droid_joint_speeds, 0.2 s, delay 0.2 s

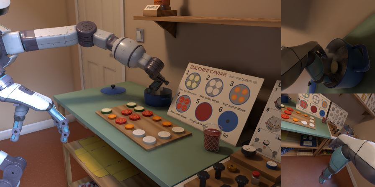R joints 50 135 -39 135 85 -17 40, 491 -490 186, 0 0 -100, 100 0 0, 119, tips 21 -14 152, 30 130 154, 6 130 155. L joints 132 16 -125 59 71 -95 88, 930 272 59, -30 37 -88, -58 -80 -13, 43, tips 22 -14 149, 22 -102 150, 9 -54 93. Torso joints 333. Base. Camera 731 -1199 543, 8 95 -32, 100 -9 0

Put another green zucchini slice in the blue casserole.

[-0.01, -0.01, 0.01, 0.00, -0.03, -0.01, 0.03, 0.00, 0.000, 0.000, 0.000, 0.000, 0.000, 0.000, 0.000, 0.000, 0.000, 0.29, 0.22, 0.15, 0.72, -0.01, 0.09, 0.09, 0.64, 0.000, 0.000, 0.000, 0.000, 0.000, 0.000, 0.000, 0.000, 0.000, 0.004, 0.000, 0.000, 0.00]
